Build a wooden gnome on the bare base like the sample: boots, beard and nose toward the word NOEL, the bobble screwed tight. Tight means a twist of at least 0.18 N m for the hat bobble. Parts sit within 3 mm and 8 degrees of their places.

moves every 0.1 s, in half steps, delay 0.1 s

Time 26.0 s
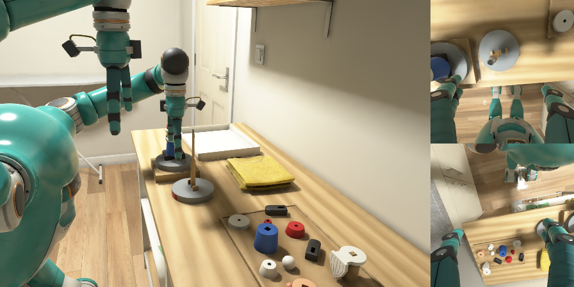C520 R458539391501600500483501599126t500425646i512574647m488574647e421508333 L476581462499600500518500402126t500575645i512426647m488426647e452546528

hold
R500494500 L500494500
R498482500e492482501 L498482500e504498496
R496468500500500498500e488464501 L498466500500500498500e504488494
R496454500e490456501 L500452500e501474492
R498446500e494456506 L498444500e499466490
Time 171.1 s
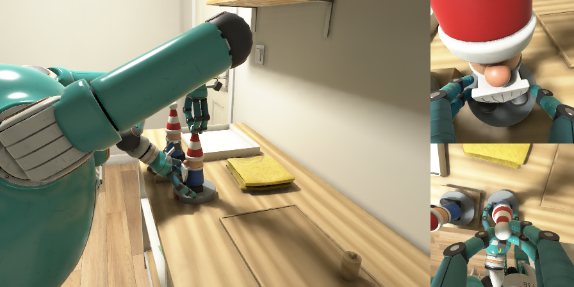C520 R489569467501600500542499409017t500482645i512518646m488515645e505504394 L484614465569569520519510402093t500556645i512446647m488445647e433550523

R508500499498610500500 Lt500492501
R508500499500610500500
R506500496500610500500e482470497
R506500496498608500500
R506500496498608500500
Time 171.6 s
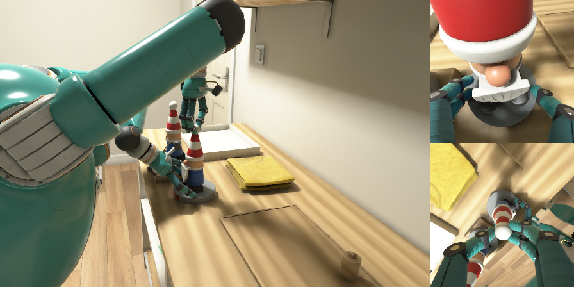C520 R489569467501600500443501418018t500482645i512518646m488515646e501498394 L484614465570569520519509402093t500556646i512446647m488446647e433550523

R504500496498610500500
R504500494498610500500 Lm500508501
R502500494498608500500
R500500494498608500500e470468504 Lt500491501
R500500496500608500500
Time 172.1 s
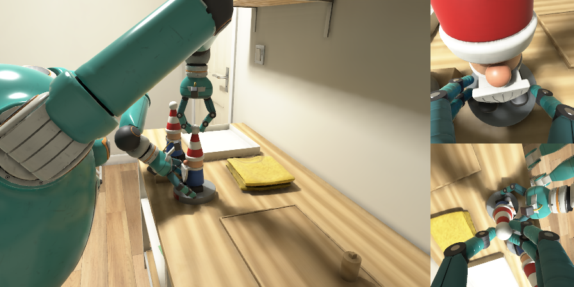C520 R490569467501600500400501507017t500483645i512518646m488516646e496491394 L484614465569569520519509402093t500556646i512446647m488446647e433550523

R498500496500610500500 Lt500491500
R498500496500610502500 Lt500491500
R498500498498604502500 Lt500491500m500509501
R496500500498584502500
R496500500500562500500
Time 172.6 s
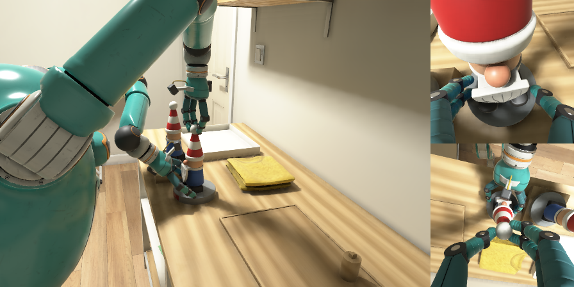C520 R490569466501600500453501588017t500483645i512519647m488516646e488484396 L484614465569569520519509402093t500555645i512446647m488445646e433550523

R498500500500536500500
R498500502500516500500 Lm500510501
hold
Rt500512495i500489497m500492498
Rt500514494i500488496m500491497
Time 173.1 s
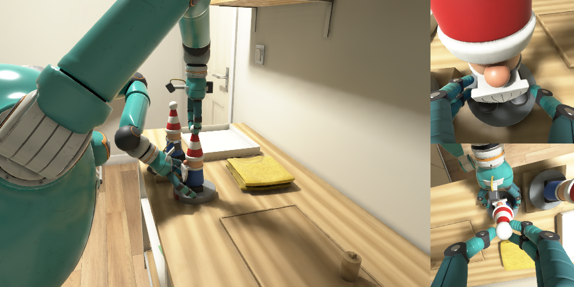C520 R490569465502600500484501599018t500483645i512519647m488516646e484482397 L484614465569569520519509402093t500555645i512446647m488445646e433550523

Rt500516493i500486495m500489496
Rt500513495i500489497m500491497 Lm500511501
R498500502500498500500t500504498i500496499m500497499
R498500502500494500500t500499500i500501500m500501500
R498500502500480500500t500498500i500502500m500502500
R500500502498464500500t500497500i500504500m500503500 Lt500491501
R502500500498436500500m500503500 Lm500511501
R502502502500410500500t500498500i500502500
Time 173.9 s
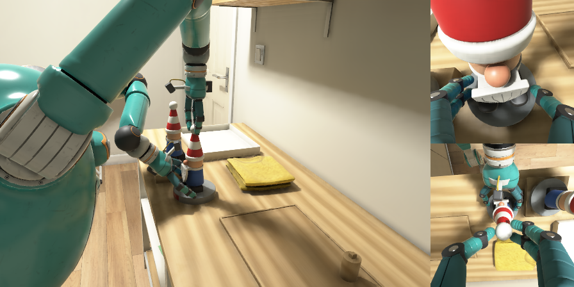C520 R490569466502600499463501593025t500479645i512522647m488520646e485482396 L484614465569569520519509402093t500555645i512446647m488445646e433550523

R502502500500398500500 Lm500512501
R502500502500396500500t500499500m500501500 Lt500490500
R502500502500396500500t500499500m500501500
R502502502500396500500t500499500e524524498
R502502502500396500500t500499500m500501500
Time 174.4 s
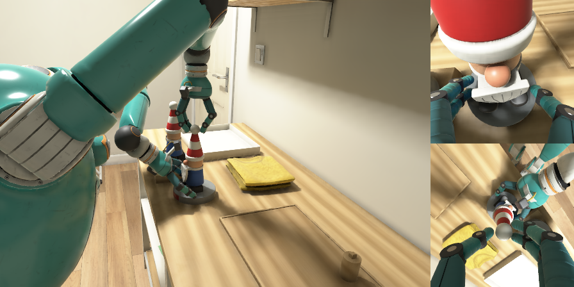C520 R490569466501600500403501523028t500478645i512523647m488522646e494489394 L484614465569569520519509402093t500555645i512446647m488445646e433550523

R500500502500396500500
R500500502500396500500
R500502502500396500500 Lm500513501
R500502502500396500500e514520501
R500502502500396500500
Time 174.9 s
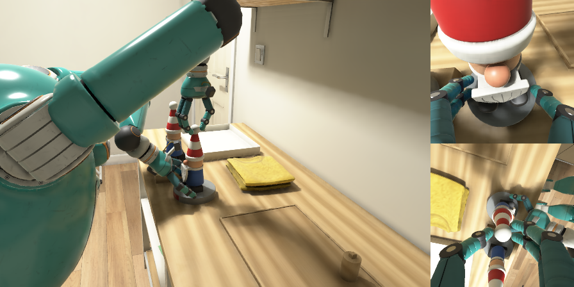C520 R490569466501600500427500432029t500477645i512523647m488523646e500496393 L484614465569569520519509402093t500555645i512446647m488445646e433550523

R500500502500396500500
R500500502500396500500 Lt500490501
R500502502500396500500
R500502502500396500500e512518501
R500502500500396500500 Lm500514501
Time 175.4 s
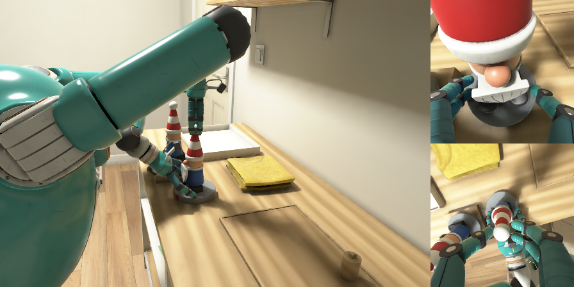C520 R490569466501600499516499401029t500477645i512523647m488523646e505503394 L484614465569569520519509402093t500555645i512446647m488445646e433550523

R500500500500396500500 Lt500489501
R500502500500396500500
R500502500500396500500e508518503
R500502500500396500500 Lt500489500
R500500500500396500500
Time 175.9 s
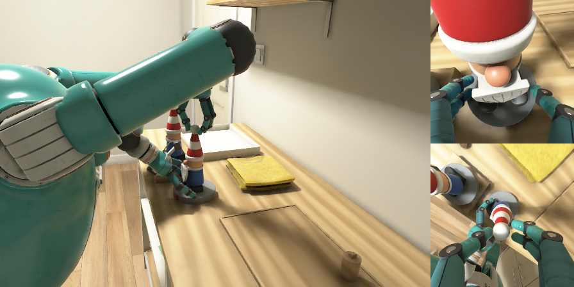C520 R489569466501600499591498459030t500476645i512523647m488523646e507508394 L484614465569569520519509402093t500555646i512446647m488445646e433550523

R500500500500396500500e506514500
R500502500500396500500
R502502500500396502500
R502502500500396502500 Lm500515501
R502500500500396500500e504512500
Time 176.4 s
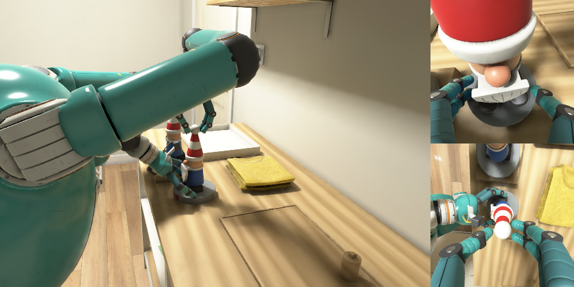C520 R489569466501600499585500553029t500476645i512523647m488523646e509513394 L484614465569569520519509402093t500555645i512446647m488445646e433550523

R502500500500400500500t500504500i500495499m500496500
R502500502500414500500t500510500i500494499m500490500
R502502500500432500500t500504500i500498500m500495500
R502500500500462500500t500505500i500501500
R500502500500494500500t500508497i500492498m500494498
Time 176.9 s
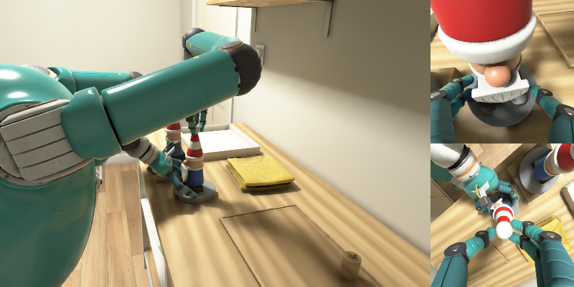C520 R490569466501600500523500597021t500482646i512522647m488518647e511517394 L484614465569569520519509402093t500555645i512446647m488446646e433550523

R498502502500528500500t500516493i500484495m500487495
R500500502500556500500i500483495m500486495
R500500502500582500500t500516493m500486495e494480500
R500500502500598500500i500484495
R500500504500604500500t500517492i500484494 Lm500516502
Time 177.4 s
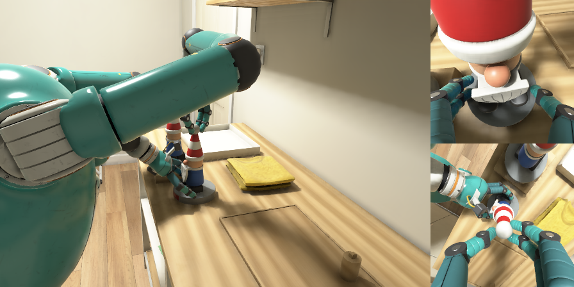C520 R489569466502600500564499577017t500483645i512520647m488515646e510515394 L484614465569569520519509402093t500555645i512446647m488445646e433550523

R502500504500604500500t500518492
R502500504500604500500t500519491i500483493m500488495 Lm500516501
R504500504500606500500t500522489i500481493m500486494
R504500504500606500500t500524488i500480492m500485493e490476499
R506500504500606500500m500486494 Lt500489501
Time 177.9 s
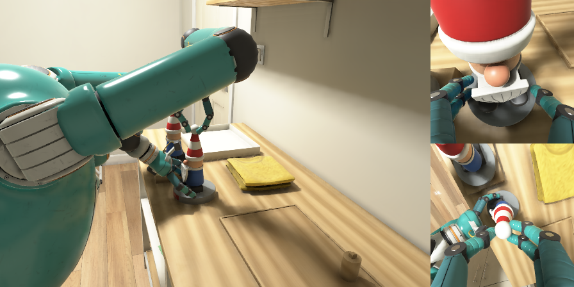C520 R489569466501600499599499489017t500483645i512519646m488514646e509511394 L484614465569569521519510402093t500555645i512446647m488446647e433550523

R506500502500606500500
R508500503498606500500
R508500503498606500500
R508500501500606498500
R510500499500606498500e488472497
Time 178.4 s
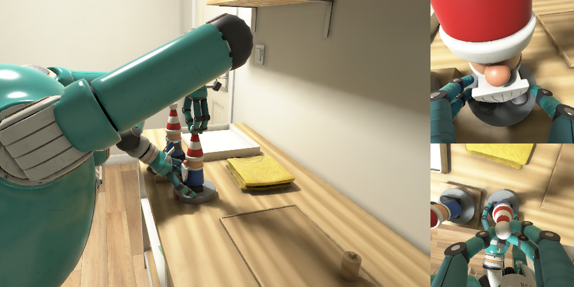C520 R488569467501600500545499411016t500483645i512519646m488514645e506506394 L484614465570569520519510402093t500556646i512446647m488446647e433550523

R510500499498606500500e486472499 Lm500515500
R510500499498606500500e486476499 Le494502504
R508500497498606500500e486476497
R508500495498606500500
R506500494498606500500
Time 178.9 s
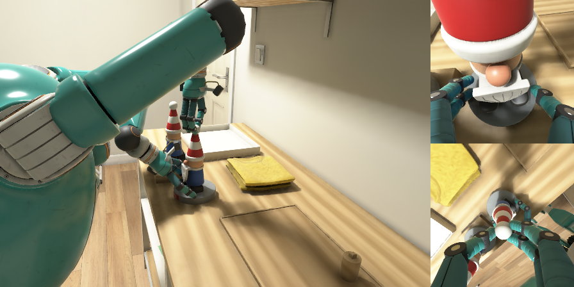C520 R489569467501600500451500413016t500483645i512519646m488514646e502499394 L484614465570569520519510402093t500556646i512446647m488447646e433550523

R506500494498606500500
R504500494498602500500 Lm500513501
R502500494498584500500
R502500494498562500500
R500500494498536500500 Lt500488500
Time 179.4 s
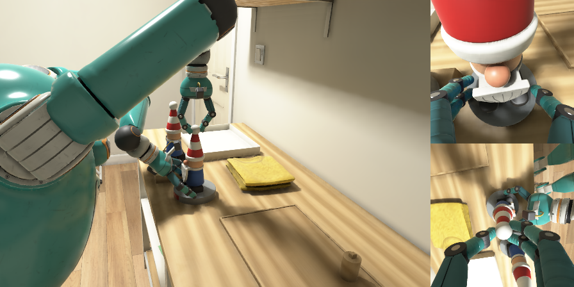C520 R490569467501600500401501483017t500483645i512519646m488515646e498494394 L484614465570569520519509402093t500556646i512446647m488447647e433550523

R500500494498516500500 Lm500513501
R500500494498506500500 Lm500512501
hold
hold
R500500496500516500500
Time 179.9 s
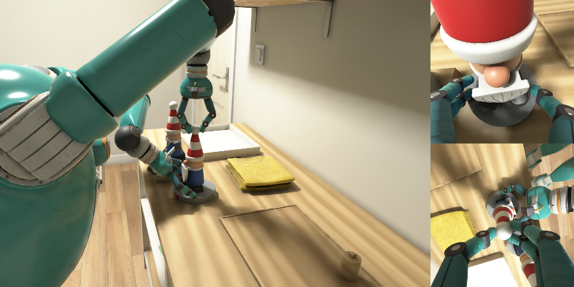C520 R490569467501600500400501495017t500483645i512519646m488515646e497493394 L484614465569569520519510402093t500556645i512446647m488447647e433550523

R500500496500536500500e488486499
R498500494498566502500 Lm500512501
R498500496498594502500
R498500496498608500500 Lm500512501
R496500496498606500500
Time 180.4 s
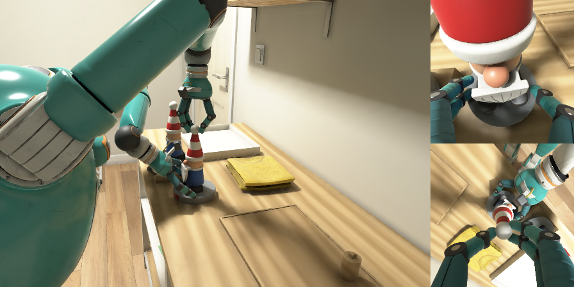C520 R490569466501600500414501550017t500483645i512519646m488515646e494489395 L484614465569569520519510402092t500556645i512446647m488447647e433550523

R496500498500586500500 Lt500488501
R498500500500562502500 Lm500512501
R498500500500538502500
R498500500500518500500 Lm500512501
L498514506t500489501
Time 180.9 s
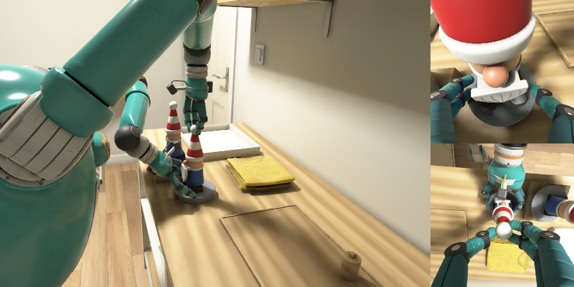C520 R490569466501600500458501591017t500483645i512519646m488515646e488484396 L484614465569569520519509402092t500555646i512446647m488446647e433550523

hold
R498500502 Lm500511501
hold
Rt500518492i500486495m500488496
Rt500506498i500495499m500496499
R496500500498494502500t500499500i500501500m500501500
R498500500498480500500t500498500i500502500m500502500 Lt500490500
R498500500500468500500t500497500i500503500m500503500
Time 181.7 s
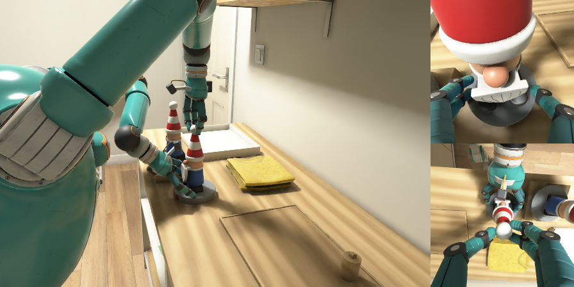C520 R490569466501600499456501590021t500481645i512520647m488518647e488484396 L484614465569569520519509402092t500555646i512446647m488446647e433550523

R498500500500450500500i500503500
R502502500500438500500t500501500i500496500m500499500
R502502502500434500500t500501500m500499500
R502502502500438500500t500500501i500495500e514512499
R502500502498464500500t500499500i500495500
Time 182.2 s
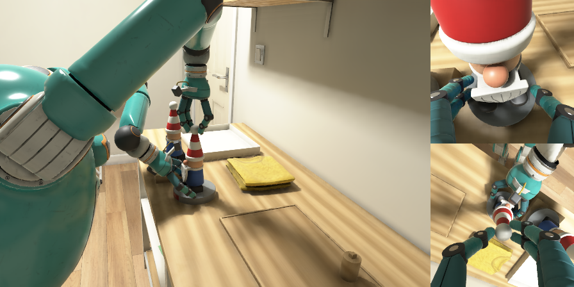C520 R490569466501600500417501556023t500480646i512519647m488520647e492487394 L484614465569569520519509402092t500555646i512446647m488446647e433550523

R502500502500496500500t500501500i500499500 Lt500491501
R500502502500538500500t500510496i500493497m500492497
R502502500500566500500t500515494i500489496m500488496
R502500502500550500500t500512496i500491497m500489497
Rt500513495i500490496m500487496
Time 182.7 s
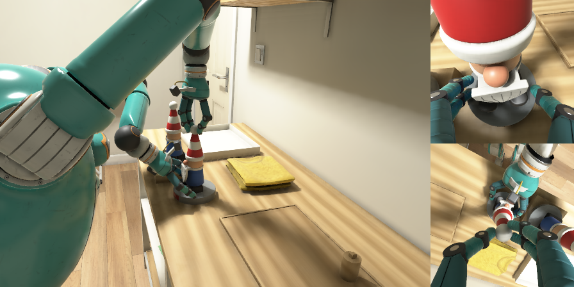C520 R490569465501600499430501572018t500482645i512516646m488519646e491486395 L484614465570569520519509402092t500555646i512446647m488446647e433550523

Rt500515494i500490496m500485495
Rt500518492i500488495m500483494
R504500502500506500500t500521490i500486494m500481492 Lt500491500
R504500502500528500500t500522490i500485494m500480492 Lm500510501
R504500504500548500500
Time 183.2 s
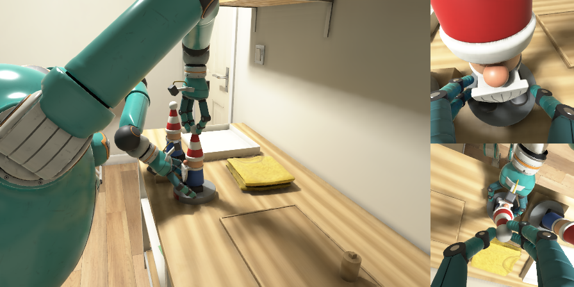C520 R489569465501600499436501577017t500483644i512515646m488519646e490486395 L484614465570569520519509402092t500555646i512446647m488446647e433550523

R504500504500538500500t500521490
hold
Ri500490496m500478491 Lt500492501
hold
R502502502500500500500
hold
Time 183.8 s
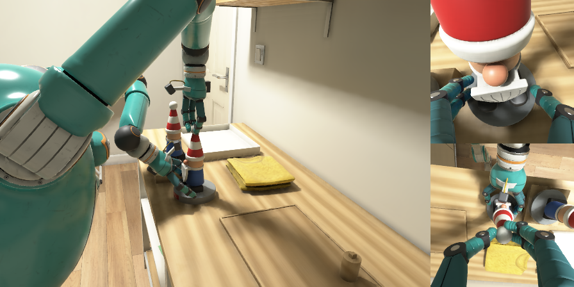C520 R489569465501600499453501588015t500483644i512511645m488520647e488484396 L484614465570569520519509402092t500555646i512446647m488446647e433550523

hold
Ri500492496 Lt500492500
R502502502
Lt500493500m500510500
Ri500493497m500477490
hold
Rt500520491i500494498m500478491 Lm500510501
Rt500510496i500497499m500489496
Rt500499500i500500499m500500501
Rt500498500i500501500m500501500
Rt500497500i500502500m500502500
Rt500497500i500504500m500503500
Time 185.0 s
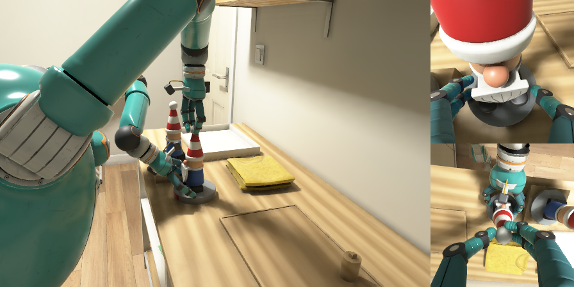C520 R489569465501600499453501588018t500481645i512511644m488521647e488484395 L484614465570569520519509402092t500555645i512446647m488446646e433550523

Rt500493500i500512501m500506500
R502500502i500515502
Rt500496501i500513502m500502500
Rt500498501i500506501
Ri500501500 Lt500493501m500509502
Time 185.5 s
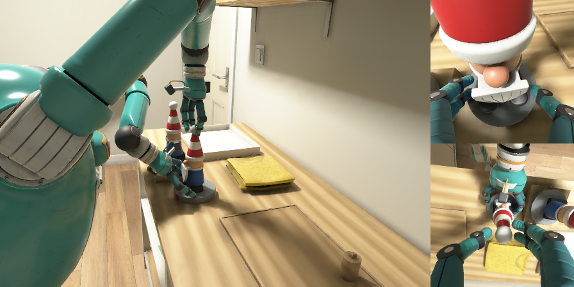C520 R489569465501600499453501588035t500474645i512525646m488527647e488484396 L484614465569569520519509402092t500556645i512446647m488446646e433550523

Ri500499500
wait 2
R504484502t500498500i500501500m500501500 L498502504
R508466499t500496500i500504500m500503500 L496490504
R514458473t500496500m500504500 L490480503498500506500
R516460441t500497500i500503500 L484472503497500512500m500499500
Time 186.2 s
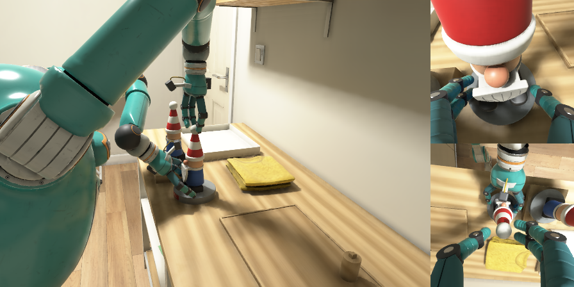C520 R490566465501600499454501589039t500472646i512527646m488527647e488483394 L484613465569570520519509402088t500554646i512446647m488452648e433549523

R520466417t500495500i500505500m500505500 L464470496496498526500t500503500m500493499
R523472403t500496500i500504500 L446468494493498538500t500505500
R525478401t500494500i500506500m500506500e527494400 L438460498491496543500t500505499m500495499
R522482411t500497500i500503500m500503500e528504406 L434450504489492547500m500497499
R516486435t500496500i500504500m500504500e523510429 L433444506487490547500
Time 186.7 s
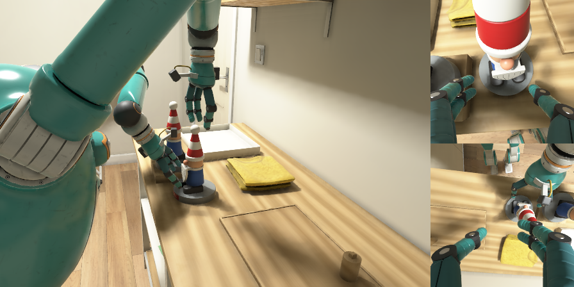C520 R495556443501600500453501588052t500465646i512534646m488534647e492477371 L472604465548586517519509402090t500554646i512446647m488448647e430536526

R511490459t500497500i500503500e519514453 L437442506485488543500
R505498478e514512477 L447456506488490535500
Re504504494 L466468504490494523500
L484484501495496514500
L494496500498498506500
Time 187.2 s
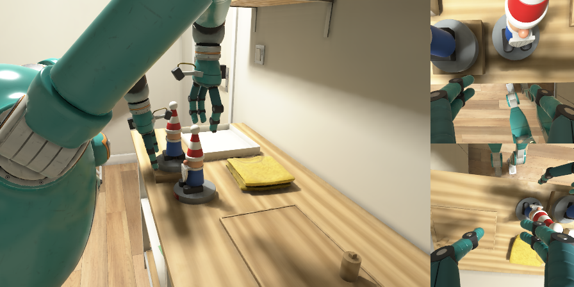C520 R498554433501600500454501589059t500461646i512537646m488537647e496479359 L457592466516598509524505403092t500555645i512446647m488446647e421523529

hold
hold
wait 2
L500502502
hold
L500502502
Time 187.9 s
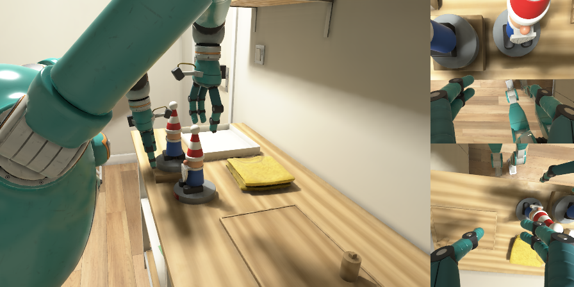C520 R498554433501600499454501589059t500461646i512538646m488537647e496479360 L456591466513599508525505403092t500555645i512446647m488446647e421523529

hold
hold
hold
hold
hold
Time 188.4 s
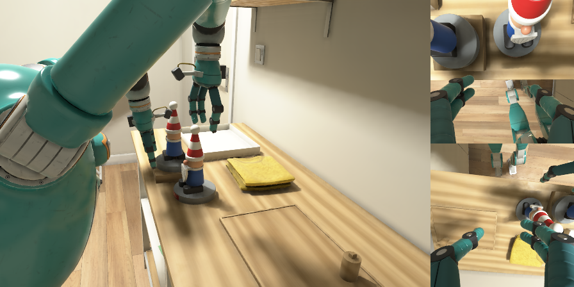C520 R498554433501600499454501589059t500461646i512538646m488537647e496479360 L456591466513599508525505403092t500555645i512446647m488446647e420523530

hold
hold
hold
